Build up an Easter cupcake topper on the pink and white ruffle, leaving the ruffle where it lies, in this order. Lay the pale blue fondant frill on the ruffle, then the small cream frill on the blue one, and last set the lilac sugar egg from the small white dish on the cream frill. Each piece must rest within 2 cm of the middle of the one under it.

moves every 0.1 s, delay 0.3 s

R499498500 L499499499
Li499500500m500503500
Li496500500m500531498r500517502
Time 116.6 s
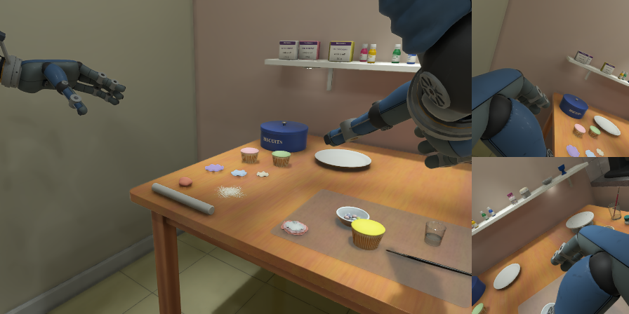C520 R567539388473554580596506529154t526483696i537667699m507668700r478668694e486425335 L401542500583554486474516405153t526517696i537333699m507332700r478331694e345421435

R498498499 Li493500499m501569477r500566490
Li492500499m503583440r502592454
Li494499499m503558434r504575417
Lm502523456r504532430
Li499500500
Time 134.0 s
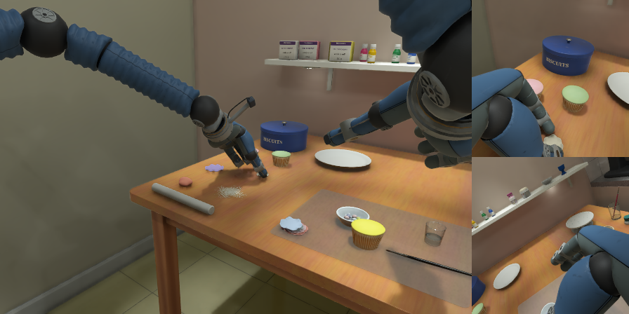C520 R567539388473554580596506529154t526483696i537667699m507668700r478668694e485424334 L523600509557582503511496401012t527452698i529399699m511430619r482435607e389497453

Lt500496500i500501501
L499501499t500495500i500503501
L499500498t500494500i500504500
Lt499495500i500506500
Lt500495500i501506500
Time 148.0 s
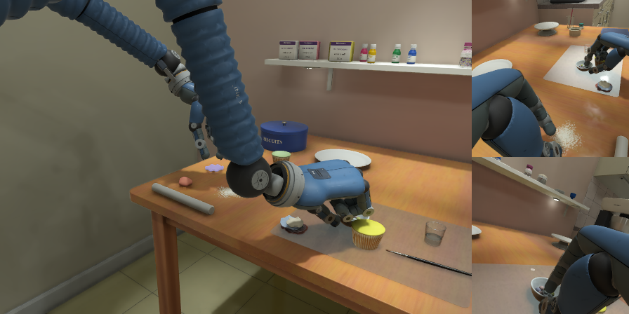C520 R566598427540584537586452516000t527556698i529595701m511570619r482565607e471460377 L486579486501591458400497491004t526447698i530403700m511430620r482435607e382468451

Rt500504500i501494500e511505497
Ri500497500
Rt500505498i501493497m500500499r500500498
Rt501512496i502487495m500499495r500500495
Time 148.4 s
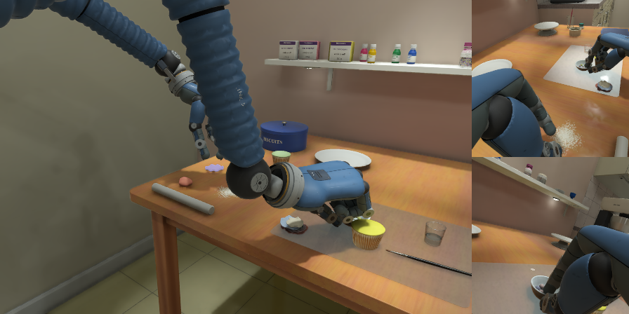C520 R566598427540584537586452515000t527562698i530588701m511570619r482565607e475460375 L486579485501591458400497491004t526447698i530403700m511430620r482435607e382468451

Rt502517494i503483493
Rm500500495r500500495
Ri503483494m500500495r500500495
Rm500500495r500501495
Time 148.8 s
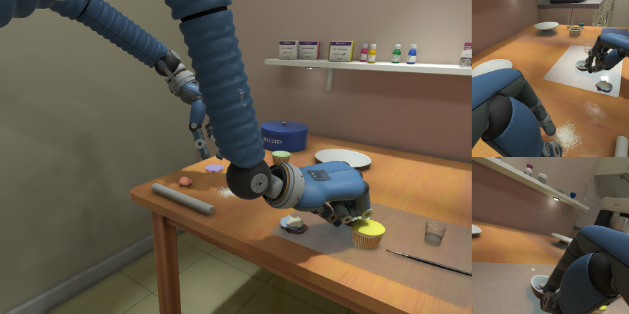C520 R566598427540584537586452515000t527563698i530586700m511569615r482565603e476460375 L486579486501591458400497491004t526447698i530403700m511430620r482435607e382468451

Rm500500495r500501496
R499497499m501500495r500501496
Rm501500495r500501496
Rm500500495r500501496
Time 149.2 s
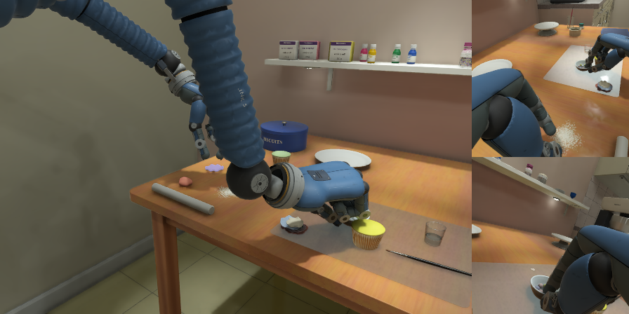C520 R566598427540584537586452515000t527564698i530586700m511570609r482566596e476460375 L486579485501591458400497491004t526447698i530403700m511430620r482435607e382468451

hold
Rm500502498r500502498
hold
hold
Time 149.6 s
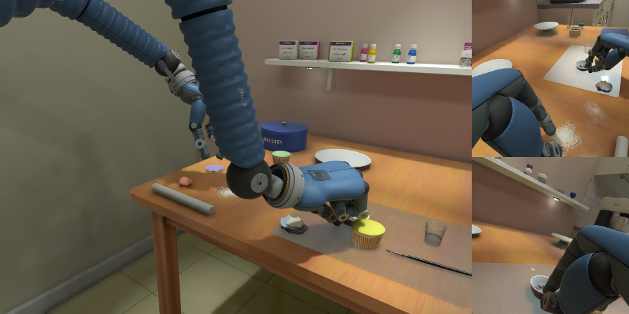C520 R566598426540584537586452515000t527564698i530586700m511570603r481567592e476460374 L486579485501591458400497491004t526447698i530403700m511430620r482435607e382468451

R499495499498495498500 Lt500510500i498490500
R498493499496490496500 Lt500518500i497482500
R497491499495486495500 Lt500524500i497476500
R495492501494485495500 Lt500525500i498475500
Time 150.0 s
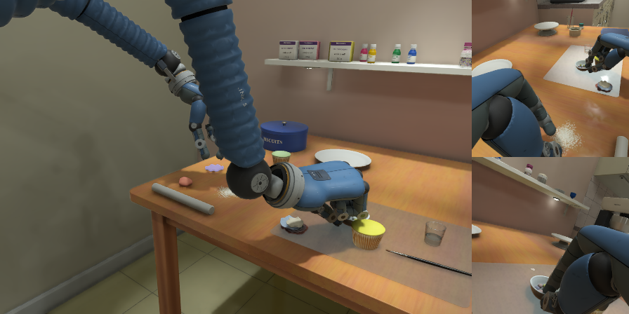C520 R566598427540584537586452517000t527564698i530586700m511572602r481569590e476460374 L486579486501591458400497491008t526449698i529401700m511430620r482435607e382468451

R494492502494485495500 Lt500526500i499475500
R492493505494485495500 Lt500526500i500475500
R490492506494485495500 Lt500524500i500475500
R488493507494485494500 Lt501523500i501476499
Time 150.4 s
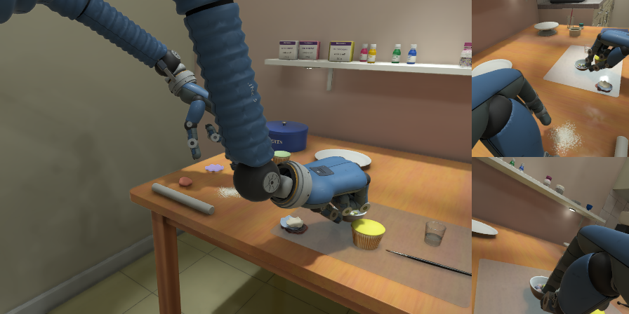C520 R564596427538584537577448537000t527564698i531586700m511572602r481569590e478458372 L486579485501591458400497491056t526481698i526368700m511430620r482435607e382468451

R486493509494485494500 Lt501518499i501483498
R485494510494485495500 Lt500512498i500491498
R485493511494486495500 Li500496499
R484493512494486495500
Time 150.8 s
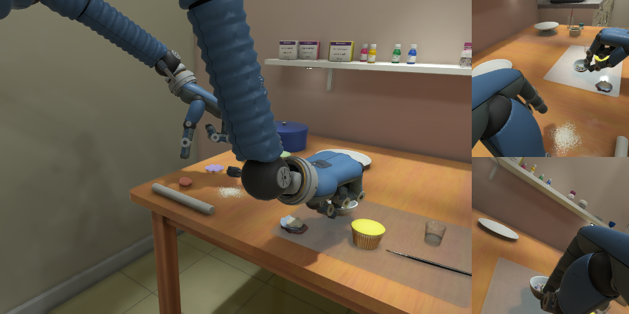C520 R561594430537585538564447555000t527564698i531586700m511572602r481569590e477456372 L486579485501591458400497491103t527513698i527337698m511430620r482435607e382468451

R483494513494485495500
R483494513495485495500
R483494513495485495500e496503504
R482495514494485495500
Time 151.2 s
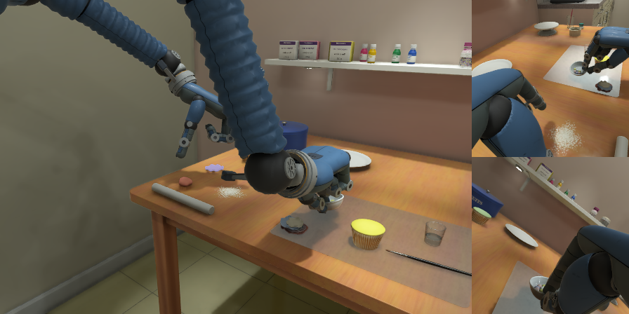C520 R555592434536586537549449571000t527564698i531586700m511572602r481569590e475454372 L486579485501591458400497491110t527518696i527333697m511430620r482435607e382468451

R481495515494485495500
R482495514494485494500
R482495514494485494500e506499497
R483496514494485495500e514497491
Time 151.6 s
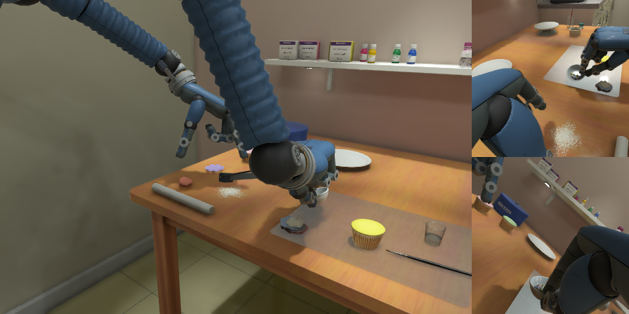C520 R549591440534586537530453583000t527564698i531586700m511572602r481569590e472453373 L486579485501591458400497491110t527518696i527333697m511430620r482435607e382468451

R483496514494485495500e513497492
R484496513494485496500e507501497
R484496513495485495500e504503500
R485496513495485495500e503505501 L499500498
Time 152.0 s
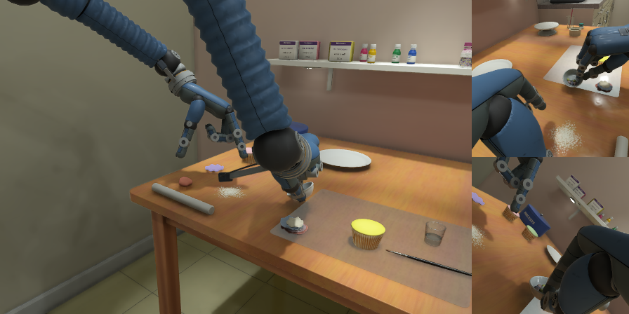C520 R543591445534587536510459591000t527564698i531586700m511572602r481569590e473451371 L486579485501591458400497491110t526518696i527333697m511430620r482435607e382468451

R486497512494485495500e504506502 L504505493
R488497511494485495500e503506503 L511511487
R490497510494485496500e505507503 L515515483
R491498509494485496500e505509503 L516517482
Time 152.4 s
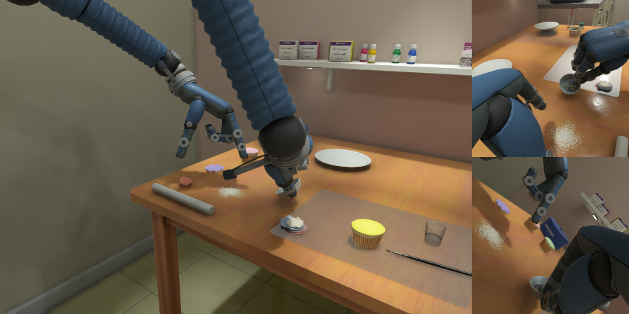C520 R537590450533588535489467594000t527564698i531586700m511572602r481569590e472450371 L486579485501591458400497491111t526518696i527333697m511430620r482435607e382469451

R492498507494485495500e506509503 L516517482
R493499506495485495500e506510503 L516517481
R496499504495486495500 L515516482
R498501503495488496500 L513515483
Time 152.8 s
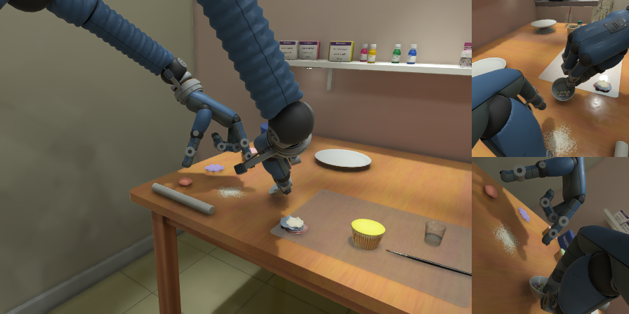C520 R534590454532589534468476592000t527564698i531586700m511572602r481569590e471450371 L492586479500591457400496491111t526518696i527333697m511430620r482435607e386473449

R499500501497492497500 L509509489
hold
R498498499
hold
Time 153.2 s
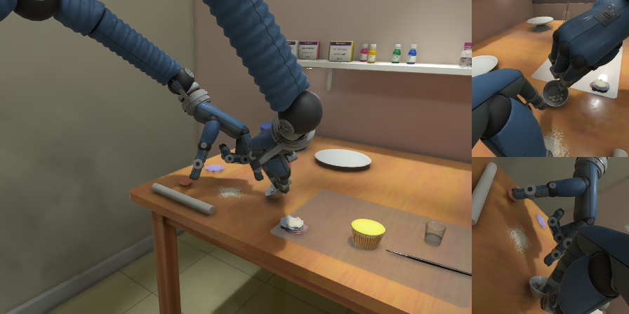C520 R533591456531589533453484587000t527564698i531586700m511572602r481569590e472452372 L498592473500591458400496491111t526518696i527333697m511430620r482435607e390477446

hold
hold
hold
hold
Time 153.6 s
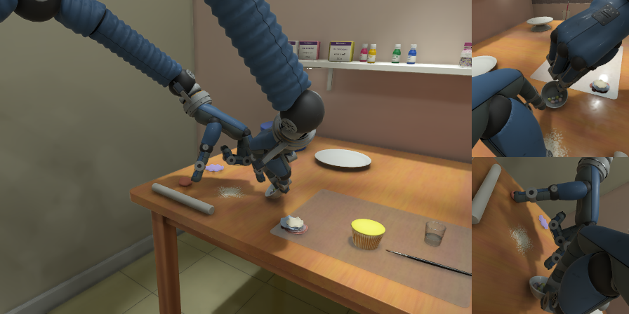C520 R533591455531589533452484587000t527564698i531586700m511572602r481569590e472452372 L498592473501591458400497491111t526518696i527333697m511430620r482435607e390477446

R498498500
Rt503516495m500501499 L497498499
hold
hold
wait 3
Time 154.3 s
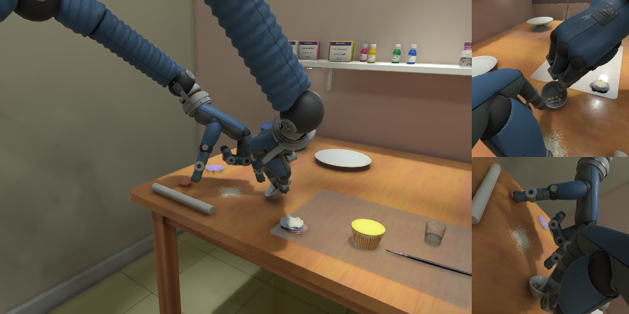C520 R533591456531589533452484587000t527564698i531586700m511573601r481569590e472452372 L498592473501591458400497491111t526518696i527333697m511430620r482435607e390477447

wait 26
Rt504516495
hold
hold
hold
hold
hold
hold
hold
hold
hold
hold
hold
hold
hold
hold
hold
L506498492
L513498484
L518499478
L517501478
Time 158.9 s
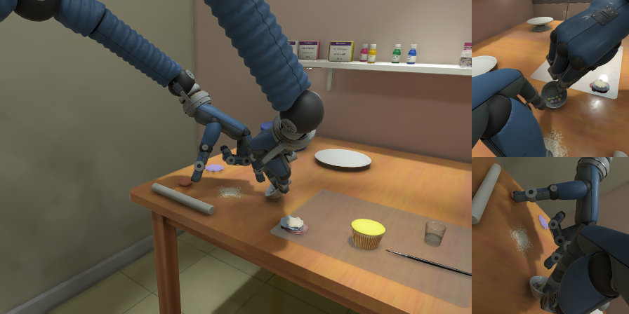C520 R533591456531589533452484587000t527564698i531586700m511573601r481569590e472452372 L498592473501591458400497491111t526518696i527333697m511430620r482435607e390477446

L512502483
L507504489
L502505495
L500506497
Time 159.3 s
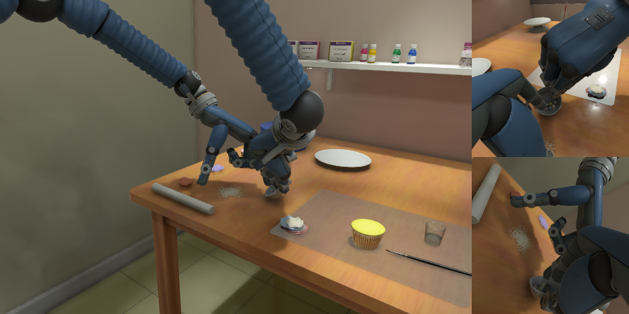C520 R533591456531589533452484587000t527564698i531586700m511573601r481569590e472452372 L505593465500591458400496491111t526518696i527333697m511430620r482435607e394478442

hold
L498500499
R498498500 L495497499
L492497499
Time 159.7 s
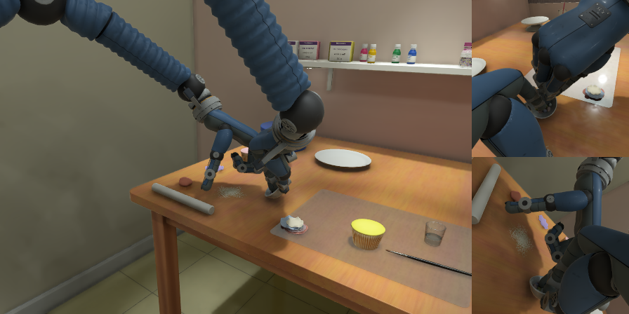C520 R533591456531589533452484587000t527564698i531586700m511573601r481569590e472452372 L506595463501591458400496491111t526518696i527333697m511430620r482435607e395479442

L490497499
L490497499
L491498499
R499498499 L492497499
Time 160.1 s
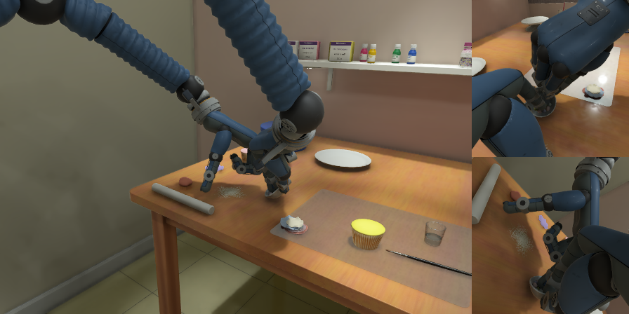C520 R533591456531589533452484587000t527564698i531586700m511573601r481569590e472452372 L505595463501591458400497491111t526518696i527333697m511430620r482435607e394477443

L494495500
L496491502
L495489508
L492490515
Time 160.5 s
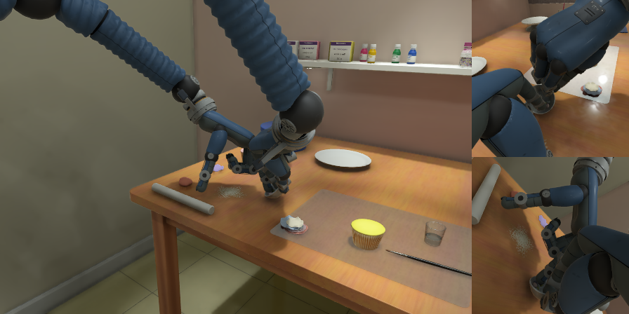C520 R533591456531589533452484587000t527564698i531586700m511573601r481569590e472452372 L502595463501591458400497491111t526518696i527333697m511430620r482435607e392475444

L489494522
L487498525e498522510
L490499518e501521507
hold
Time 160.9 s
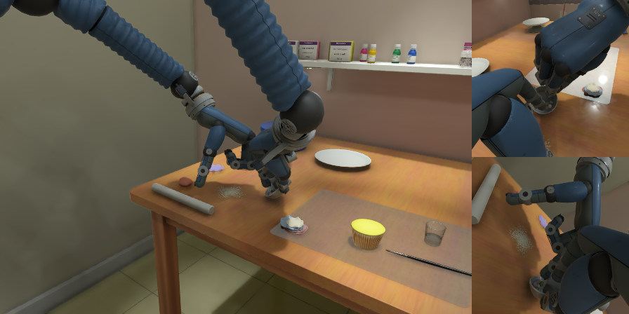C520 R533591456531589533452484587000t527564698i531586700m511573601r481569590e472452372 L501592467501591458400497491111t526518696i527333697m511430620r482435607e391475445

L498498500
hold
hold
hold
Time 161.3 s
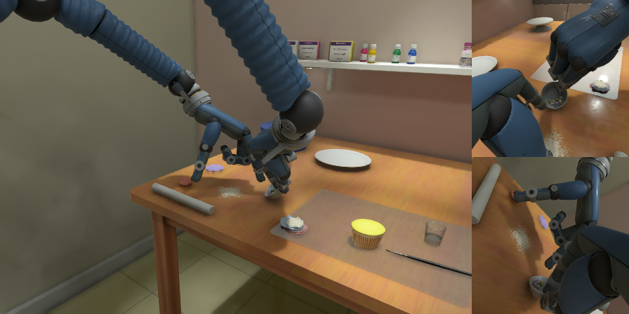C520 R533591456531589533452484587000t527564698i531586700m511573601r481569590e472452372 L498592473501590457400497491111t526518696i527333697m511430620r482435607e390477447

hold
hold
hold
hold
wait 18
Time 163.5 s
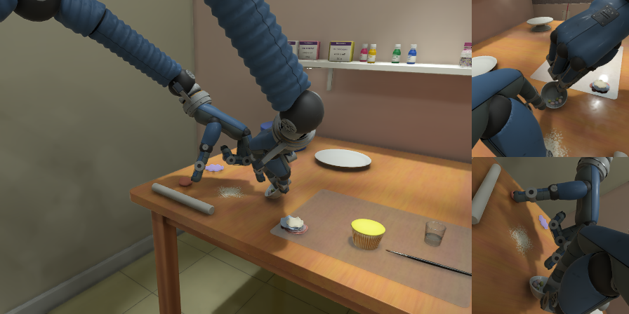C520 R533591456531589533452484587000t527564698i531586700m511573601r481569590e472452372 L498592473501591458400497491111t526518696i527333697m511430620r482435607e390477447

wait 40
L505499491500499499500
L513501483500499498500
L518503476500499497500
L517505477500500497500
L512506482500500497500
L507506488
